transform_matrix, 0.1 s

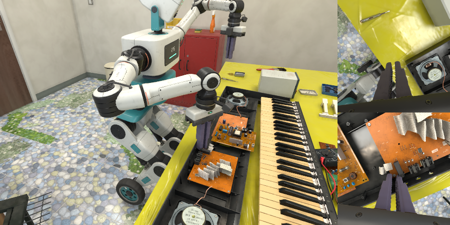R 404 -378 36, 1 0 -100, -59 -81 -1, 9. L 399 270 207, 0 0 -100, 91 -42 0, 8. Base. Camera 506 -974 516, -32 81 -50, 93 36 0
right matrix: 0.805 -0.593 0.007 0.404 -0.593 -0.805 0.002 -0.378 0.004 -0.005 -1.000 0.036; gripper: 0.009
left matrix: 0.425 0.905 -0.002 0.399 0.905 -0.425 0.004 0.270 0.002 -0.003 -1.000 0.207; gripper: 0.008
base: 0.000 0.000 0.000

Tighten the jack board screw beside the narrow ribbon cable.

right matrix: 0.801 -0.599 0.006 0.404 -0.599 -0.801 0.002 -0.378 0.004 -0.006 -1.000 0.034; gripper: 0.000
left matrix: 0.425 0.905 -0.002 0.400 0.905 -0.425 0.004 0.270 0.002 -0.004 -1.000 0.207; gripper: 0.009
